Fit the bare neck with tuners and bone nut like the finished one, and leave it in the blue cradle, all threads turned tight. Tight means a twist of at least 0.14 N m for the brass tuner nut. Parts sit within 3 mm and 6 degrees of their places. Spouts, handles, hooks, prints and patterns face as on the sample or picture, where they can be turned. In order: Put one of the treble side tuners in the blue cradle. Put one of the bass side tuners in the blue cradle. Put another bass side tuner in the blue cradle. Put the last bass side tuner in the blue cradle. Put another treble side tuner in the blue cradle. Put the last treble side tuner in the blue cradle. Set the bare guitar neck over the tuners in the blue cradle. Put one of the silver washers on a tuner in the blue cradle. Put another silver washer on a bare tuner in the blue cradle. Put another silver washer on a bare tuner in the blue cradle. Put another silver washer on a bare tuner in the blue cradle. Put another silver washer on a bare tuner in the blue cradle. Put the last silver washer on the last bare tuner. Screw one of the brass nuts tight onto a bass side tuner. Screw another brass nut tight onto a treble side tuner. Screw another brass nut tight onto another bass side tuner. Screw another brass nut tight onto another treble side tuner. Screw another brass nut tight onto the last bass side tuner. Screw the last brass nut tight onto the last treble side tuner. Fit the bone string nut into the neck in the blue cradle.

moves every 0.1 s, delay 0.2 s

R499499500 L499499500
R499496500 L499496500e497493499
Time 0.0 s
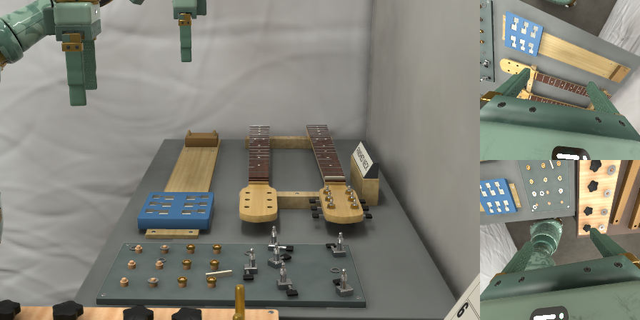C517 R442546476499600500509500400110e402511419 L470548591500600501491499600110e415511635

R498489500e497489501 L498488500e493481497
R497480500500500499500e493477502 L498479500500500499500e490471494
R497474500e490469503 L498473500e491469492
R499473500e489465505 L499473500e493471492
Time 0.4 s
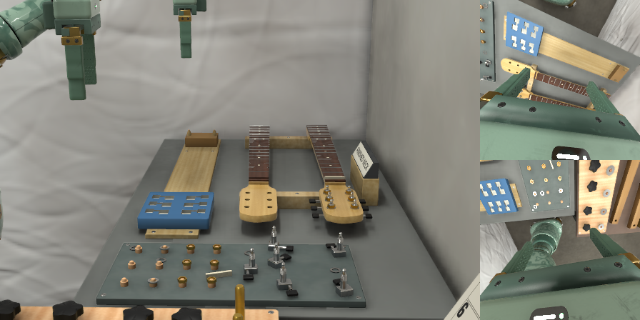C517 R442543476499600500509500400110e401509419 L470544592500600501491499600110e414507634

R501477500e489465506 L500477500e495475492
R502483500e490468505 L501484500e497480494
R501491500500500501500e494478503 L501492500e499488497
Re498490501 L501498500500500500500
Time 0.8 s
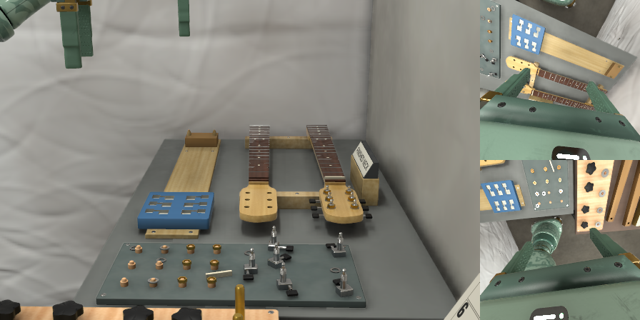C517 R442532476500600500509500400110e397495421 L469534591500600501491499600110e411495631

R500501500
hold
L499499500
hold
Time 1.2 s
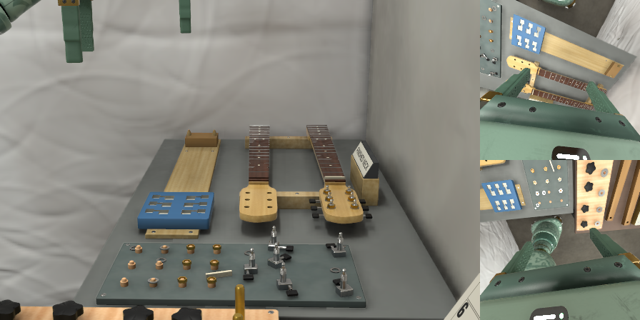C517 R442531476499600500509500400110e396490422 L470533591500600501491499600110e410492630

B501500499
B504501498
B508502497
B512504495
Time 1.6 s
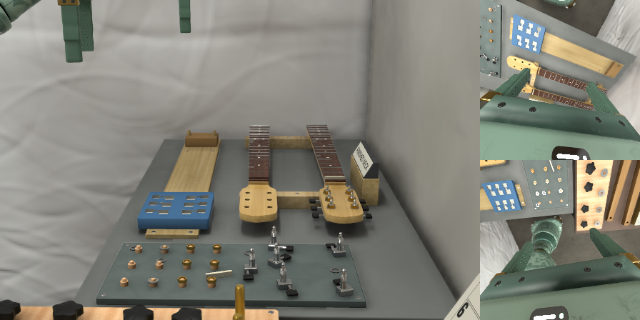C517 R442531476499600500509500400110e396490422 L470533591500600501491499600110e411492630

B515505494
B518505492
B520506491
B523507490
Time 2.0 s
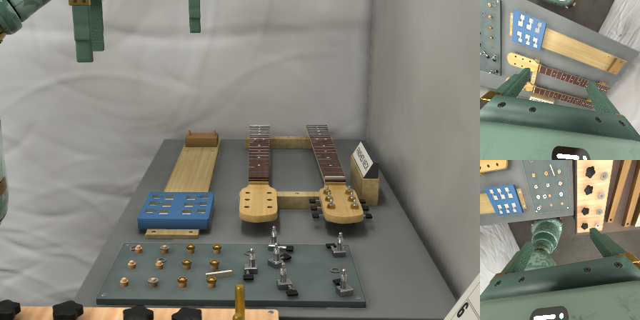C517 R446531477499600500508500400110e398490423 L476533592500600501492499600110e416492631

B525507489
B526507489
B527508488
B527508488
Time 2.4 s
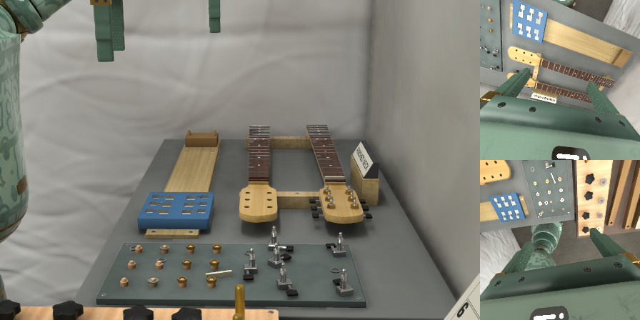C517 R454531477499600500505500400110e404490425 L487533591500600501495499600110e428492632

B527508488
B526507489
B525507489
B524507489
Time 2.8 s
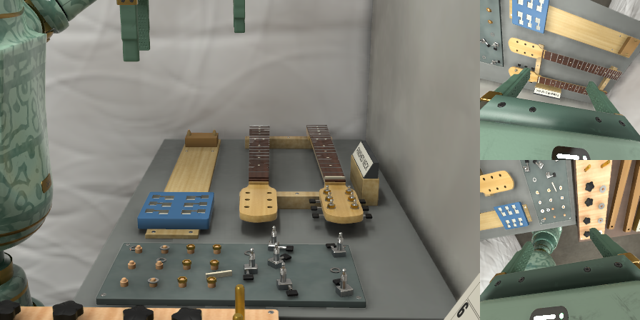C517 R463531477499600500501500400110e411490427 L500533590500600501499499600110e442492633

B522506490
B519505492
B516505493
B513504494
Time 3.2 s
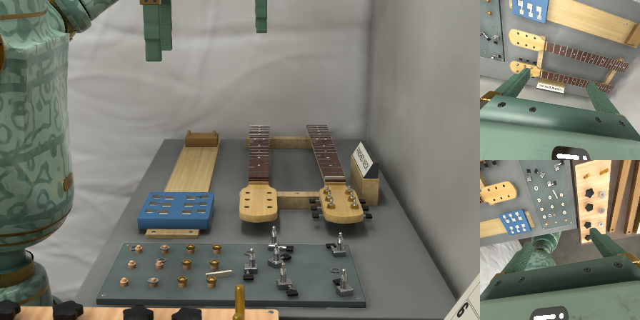C517 R470531477499600500498500400110e417490428 L511533589500600501502499600110e454492634

B509503496
B506501498
hold
hold
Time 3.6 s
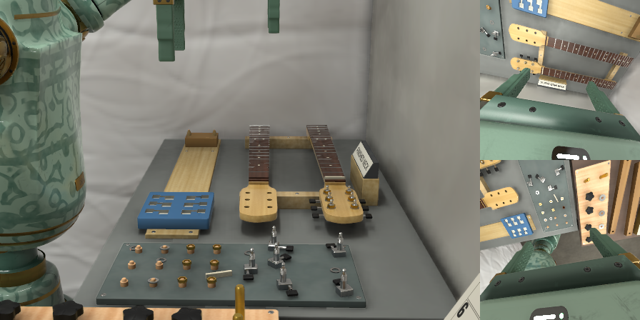C517 R474531477499600500497500400110e421490429 L516533588500600501503499600110e461492634

hold
hold
hold
hold
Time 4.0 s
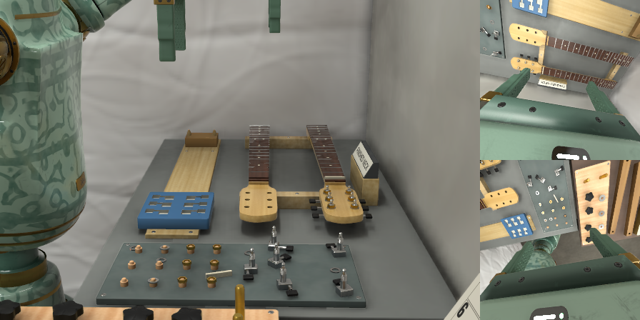C517 R474531477499600500497500400110e422490429 L516533588500600501503499600110e462492634

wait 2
R501500500
R507500500500502499500
R518501500501505499500
R531502499501509498500e519504507
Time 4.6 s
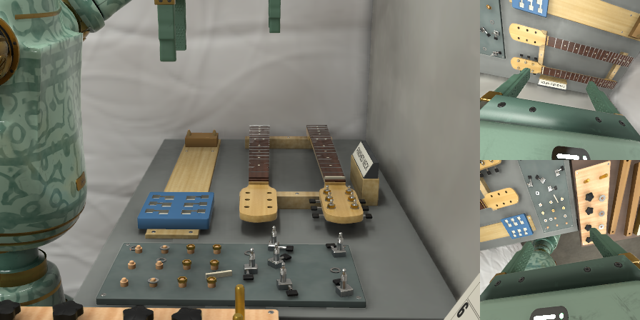C517 R475531477499600500496500400110e422490429 L516533588500600501503499600110e462492634

R542506498501512497500e526508509
R552511497501515496500e531512511
R559517496502517496500e536516514
R563525495502520496500e539522516
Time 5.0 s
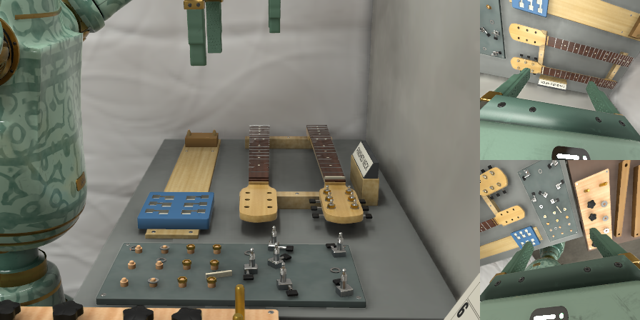C517 R489533476502600501483501402110e429491432 L516533588500600501503499600110e462492634

R564534493502522497500e541529518
R561543490502523498500e539535518
R555552488501523499500e536539519
R546559487501523500500e532542518
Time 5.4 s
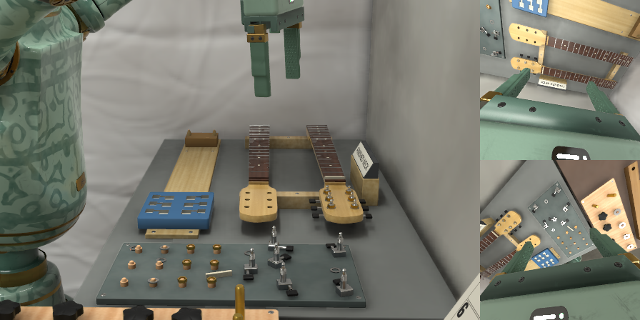C517 R515545474506600503455505411110e445499439 L516533588500600501503499600110e462492634

R536562486500522502500e525545518
R525561486500520503500e519541516
R516557486499517503500e514537514
R509549488499514502500e510531510
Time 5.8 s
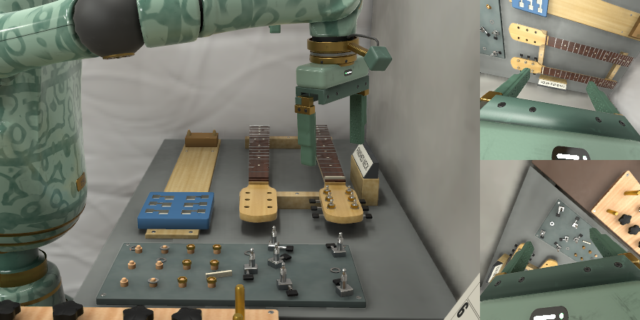C517 R532569469504600502430504429110e459516447 L516533588500600501503499600110e462492634

R504536491499510502500e505523507
R501520495499506501500e503513504
R500508498
hold
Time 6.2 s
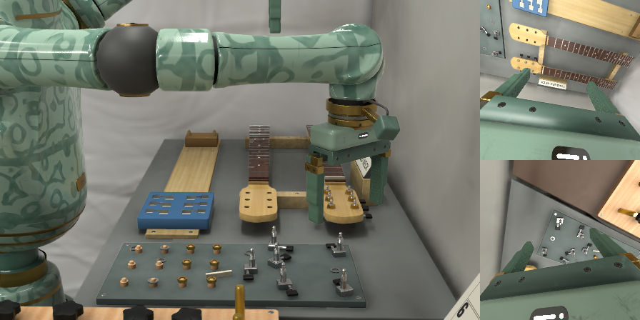C517 R535587464500600501418500443110e464529452 L516533588500600501503499600110e462492634

hold
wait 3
R499498500
hold
hold
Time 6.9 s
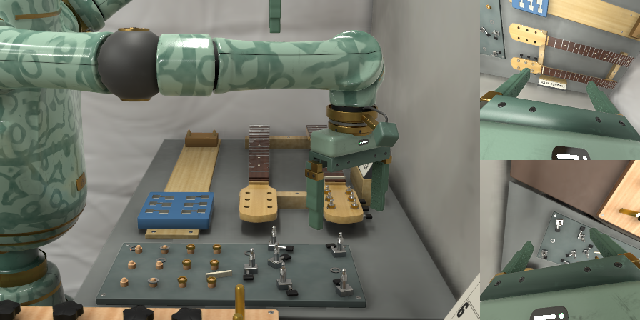C517 R536588464500600500417500444110e464530453 L516533588500600501503499600110e462492634

R499499500
hold
R499502500500500500460 L499499500500504500500
R499515500500500500460 L499499500500523500500
R499529499499500500460 L499500500500544500500
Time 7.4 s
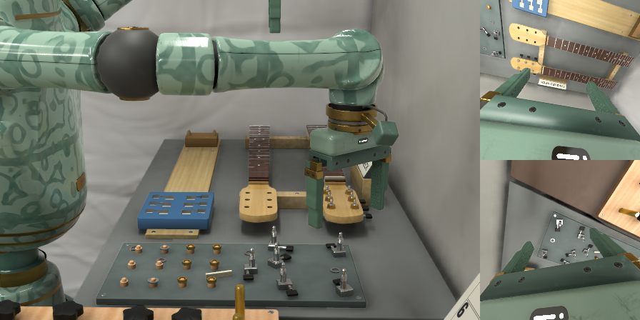C517 R535588464500600500417500444110e464530453 L516533588500600501504499600110e462492634

R499536499499500500460 L500501500500556500500
R499535499 L500502501500555500500
R499522499 L497513507500541500500
L494527513500526500500
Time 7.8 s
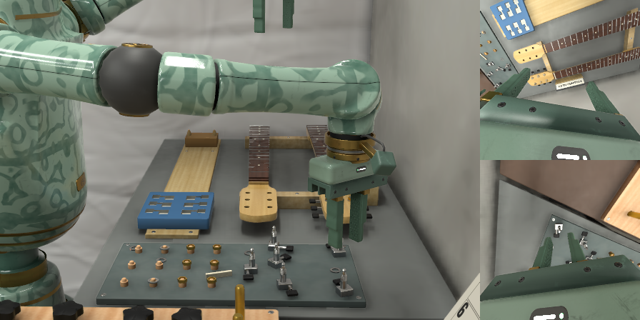C517 R535600464500600499418499443030e464535453 L516533588500600500561500579110e465497635

L493536518500518500500
L494539519500517499500
L494539518500517500500
L493539518500517500500
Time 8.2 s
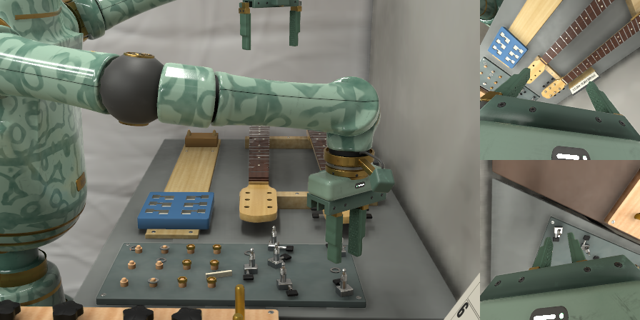C517 R535604464500600499418500443030e464538454 L514545594500600500587499549110e466507642

L493539518500517500500
L493539519500518500500
L493539518500518500500e492535517
L493539518500517500500e490535516
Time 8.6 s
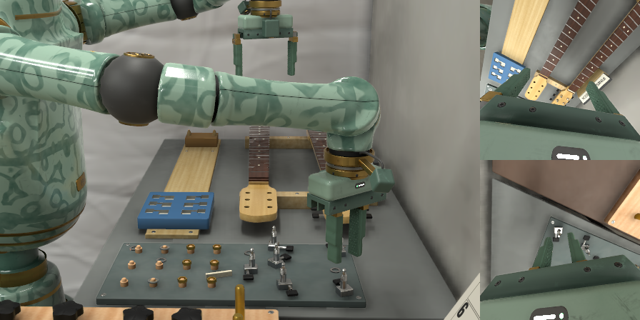C517 R535604463500600499417500443030e464538453 L512561601501600500597499526110e464520652

L493538518501516500500
L494534516501515500500
L496520509500509500500
L498507503
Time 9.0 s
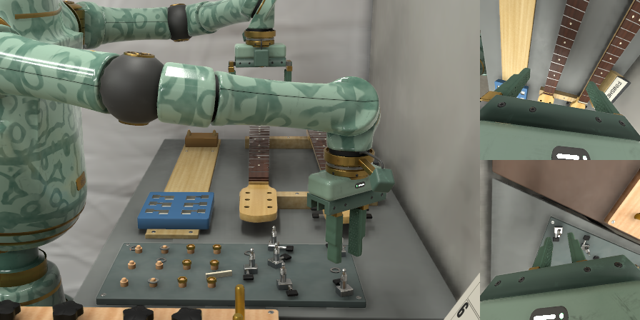C517 R535604463500600499418500443030e464538454 L509577609501600501600499501110e460534659

L499500500
L499499500500500500500
hold
R500501501
R500510502
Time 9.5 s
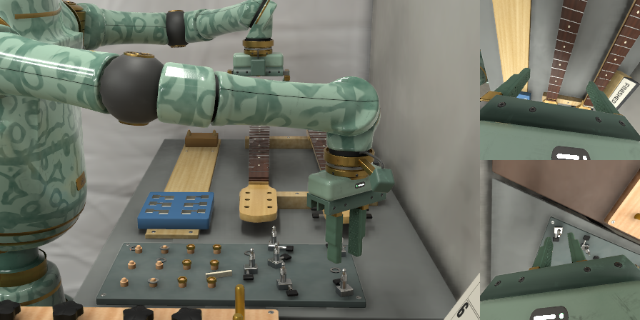C517 R535604463500600499418500443030e464538454 L509581610500600500600500496110e459538661

R500520503
R500525502
R499524501
R499516500
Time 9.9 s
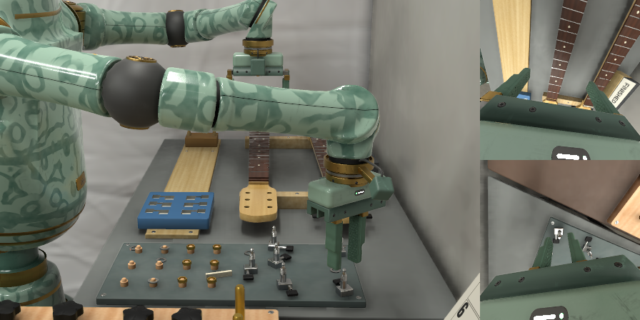C517 R535608464500600499418499443030e464540455 L509581610500600500600500496110e458538661

R500508500
R500502500
hold
hold
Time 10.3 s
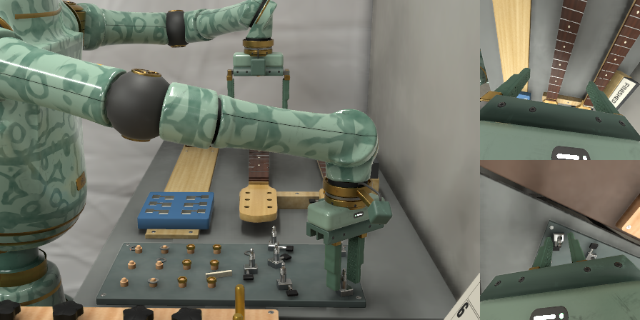C517 R535615464500600499417500444030e465544457 L509581610500600500600500496110e459538661

R500499500501500500470
hold
hold
R499500500
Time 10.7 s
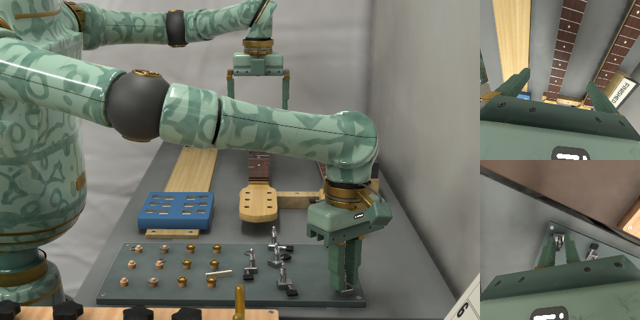C517 R535615464500600500418500443008e465545457 L509581610500600500600500496110e459538661

hold
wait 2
R498482500
R496466504500499500500
R485466519500493500500
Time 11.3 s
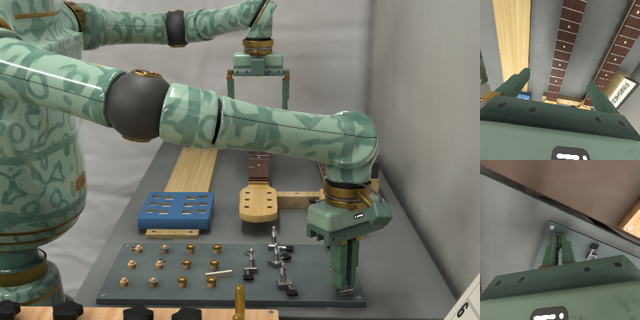C517 R535615465500600500418500443008e465545457 L509581610500600500600500496110e459538661

R471478535500487500500
R463487544500484500500
R462490545500484501500e490497485
R462494546500483501500
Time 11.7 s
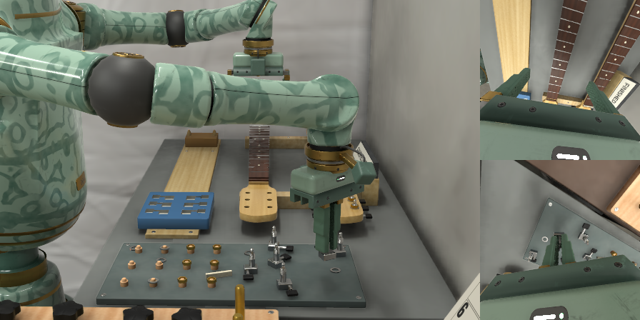C517 R528603474501600500425500434008e461538449 L509581610500600500600500496110e459538661

R462496546500483501500
R462498547500483501500
R462499547501484501500
R463501547501484501500
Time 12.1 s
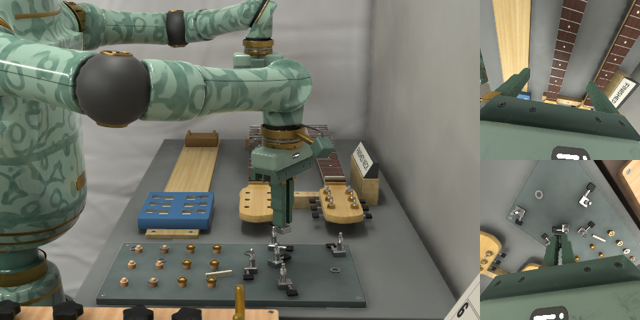C517 R512601493500600499443499418008e459537445 L509581610500600500600500496110e459538661

R463502547500483500500
R462503546500483500500
R462504546500483501500
R463505546500484501500
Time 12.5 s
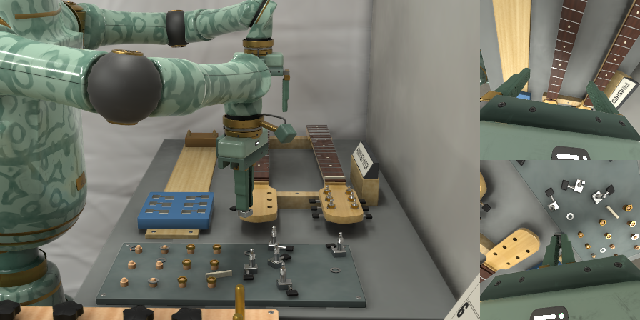C517 R497602512501600499464499407008e461537449 L509581610500600500600500496110e459538661

R463506546500484500500
R463505545501484500500e512510532
R462505545501483500500
R462505545501483501500
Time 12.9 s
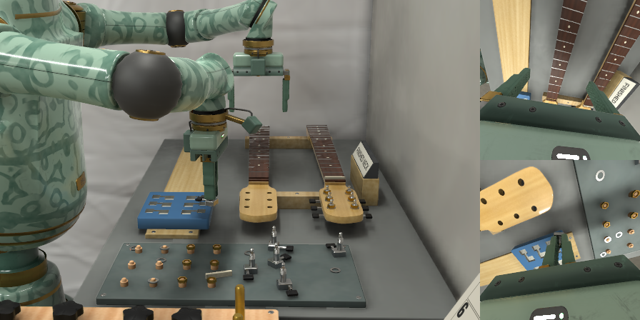C517 R482604531500600499486499401008e467538459 L509581610500600500600500496110e459538661

R464505545500484500500
R467507541500486500500
R472508534500488500500
R483505519501493501500
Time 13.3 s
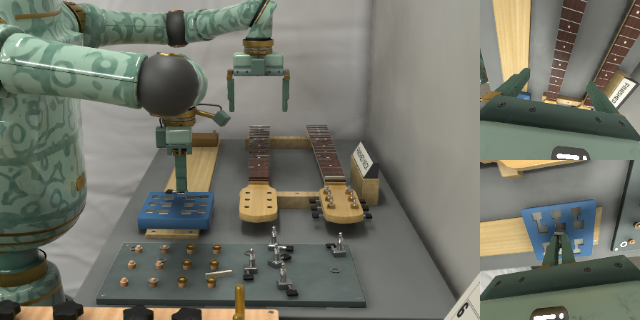C517 R467606550501600499510499400008e471541476 L509581610500600500600500496110e459538661

R494502506
hold
hold
R500499500
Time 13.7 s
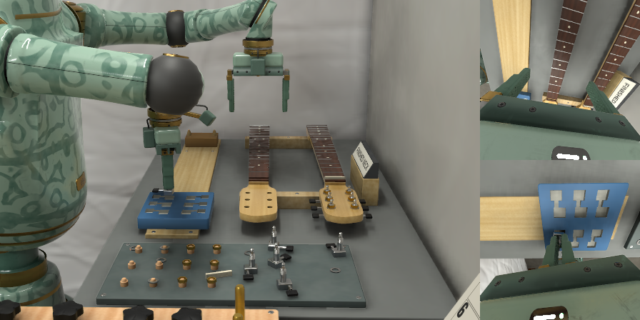C517 R461608557500600500518500402008e472543486 L509581610500600500600500496110e459538661

hold
R500500499
R500502499
R500506499
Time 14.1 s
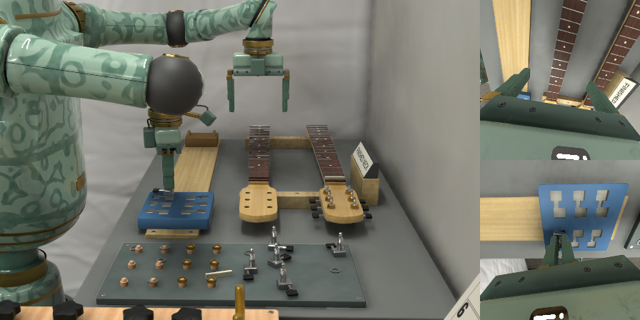C517 R461608557500600500518500402008e472543486 L509581610500600500600500496110e459538661

R500509499
R500509500500499499500
R500505500
R500501500500500500500
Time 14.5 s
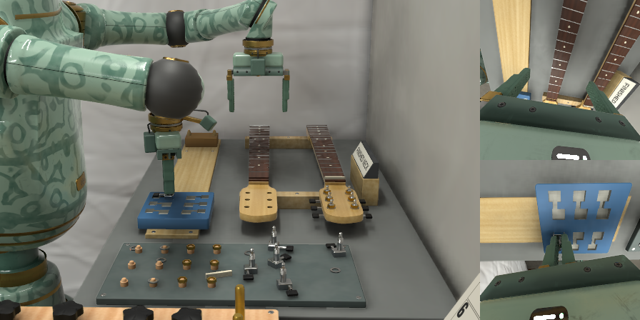C517 R461611556500600500518500402008e472544485 L509581610500600500600500496110e459538661

hold
hold
R500500500500500500514
hold
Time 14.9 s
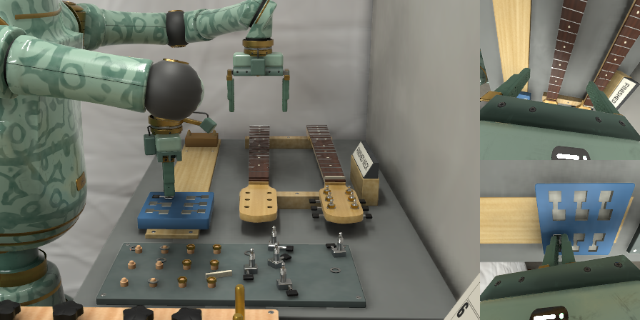C517 R461612556500600500519500402008e472545486 L509581610500600500600500496110e459538661

hold
hold
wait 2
R499491499e500498499
R499474499e502487498
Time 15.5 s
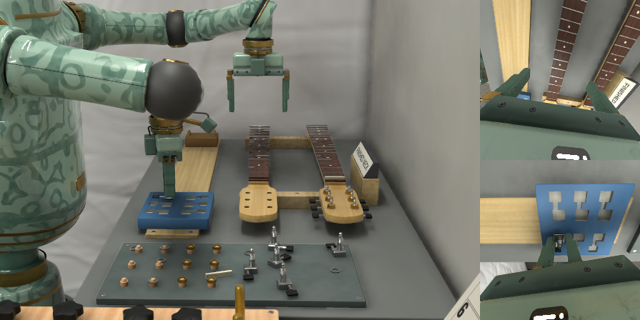C517 R461612556500600500519500402022e472545486 L509581610500600500600500496110e459538661

R509469493500504499508e502483491
R525479482500511500500
R537491472500517500500
R542498468500519500500
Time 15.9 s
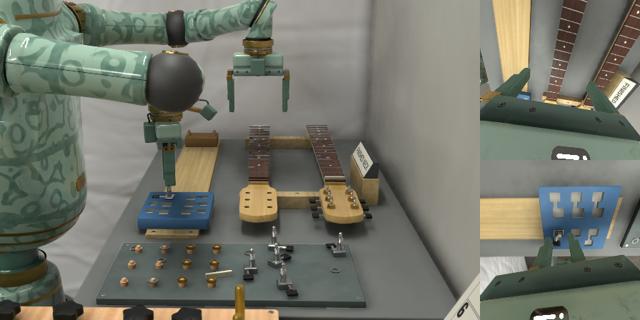C517 R462604555500600500517500401030e472541484 L509581610500600500600500496110e459538661

R543501467500519500500
R542501468500519500500
R543501468500519499500
R543501468500519499500
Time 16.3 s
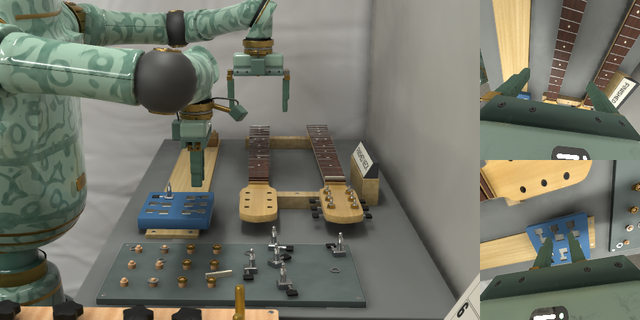C517 R479602543500600500491500400030e471539471 L509581610500600500600500496110e459538661

R543501468500519500500e495503486
R542501468500519500500e496504490
R542501468499519499500
R543501468499519499500
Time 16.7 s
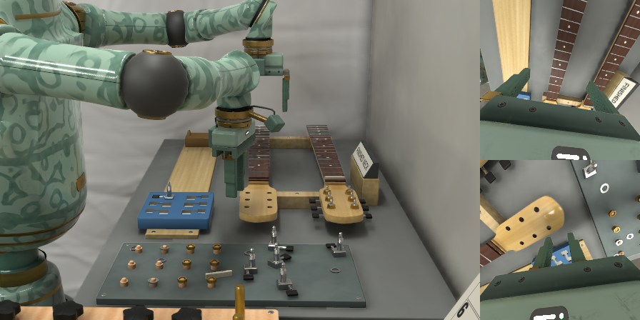C517 R497603530500600500464500407030e468539463 L509581610501600500600500496110e459538661

R543501468500519499500
R543501468500519499500
R543501468500519499500
R543500469500519499500
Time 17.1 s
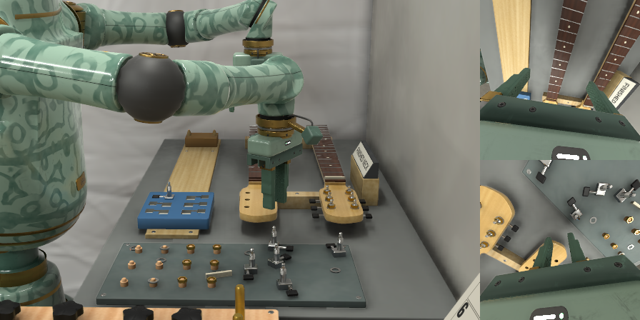C517 R515604516499600500440500420030e467539462 L509581610500600500600500496110e459538661

R540502472500518499500
R536504475500515499500
R526504482499511499500
R512502492
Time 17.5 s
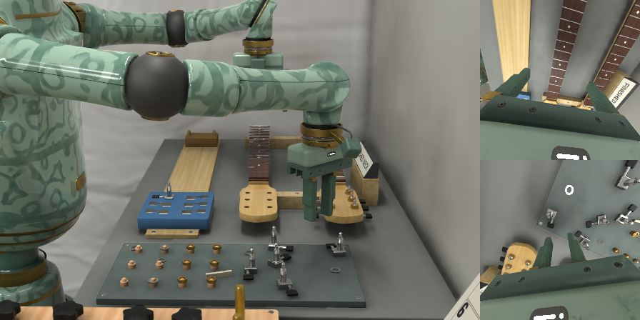C517 R532604503499600500421500439030e469540468 L509581610501600500600500496110e459538661

hold
hold
R500500500500500500500
L500500500
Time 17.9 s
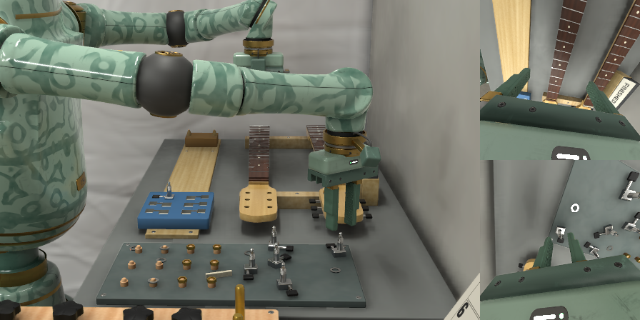C517 R539606498500600500415500447030e471540475 L509581610500600500600500496110e459538661

R500504501
R499510501
R499517501
R500520500
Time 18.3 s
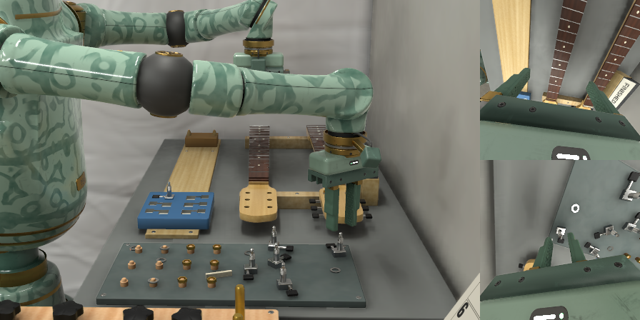C517 R539606498500600500415500447030e471541475 L509581610500600500600500496110e459538661

R500516500
R500509500
R500503500
R499501500
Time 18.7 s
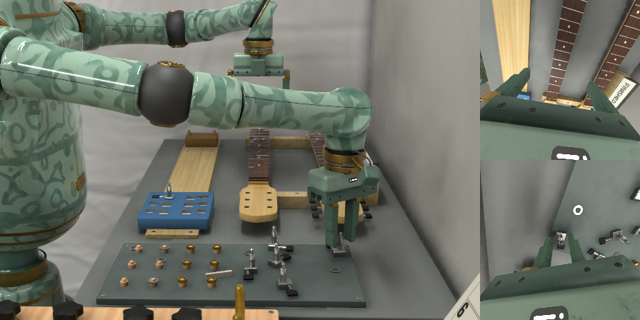C517 R539614498499600500415499447030e471545478 L509581610500600500600500496110e459538661

hold
hold
R500500500500500500470
hold
